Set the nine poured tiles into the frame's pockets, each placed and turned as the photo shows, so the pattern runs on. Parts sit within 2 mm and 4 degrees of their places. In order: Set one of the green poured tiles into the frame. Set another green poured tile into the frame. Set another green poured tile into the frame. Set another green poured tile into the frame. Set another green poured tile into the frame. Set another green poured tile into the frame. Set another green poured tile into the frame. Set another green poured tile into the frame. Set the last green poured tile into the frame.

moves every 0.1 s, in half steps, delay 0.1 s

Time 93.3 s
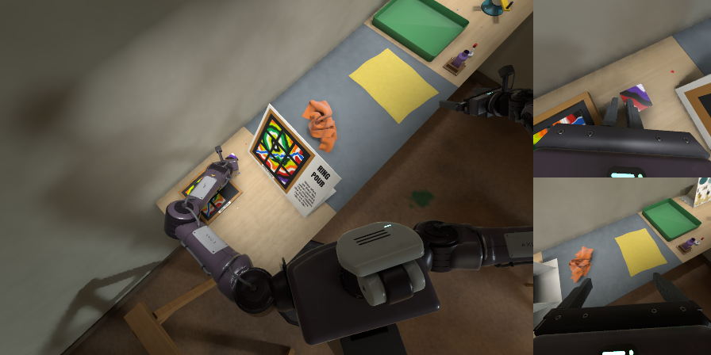C572 R648704386477573564594498535110e668659266 L438808372487583554598502520014e430697283

L488502469
L491502479
L497496488
L498490494
hold
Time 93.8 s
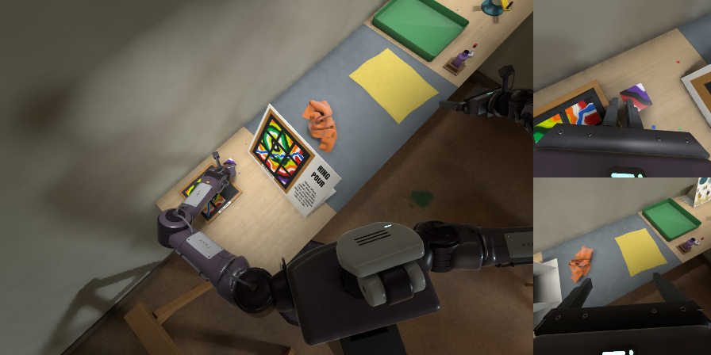C572 R648704386477573564594498535110e668659266 L436808367487583554598503520014e426696278

L498494498
hold
hold
L498488498500500500537
L498478498500498500540
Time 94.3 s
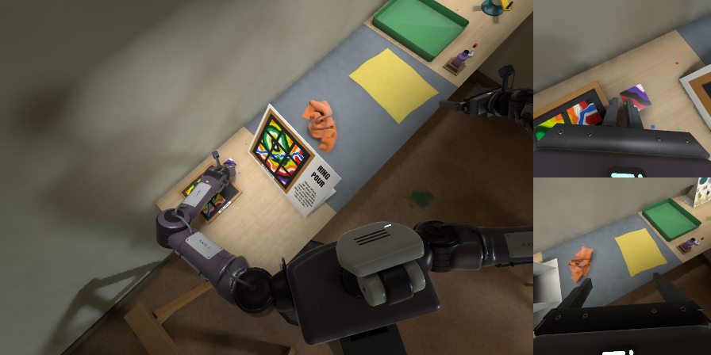C572 R648704386477573564594498535110e668659266 L436806367487583554598503520014e426696278

L500474500500490500540
L500474500500478498540
L502472502498472498540
L506474506498468498540
L511480511498466496500
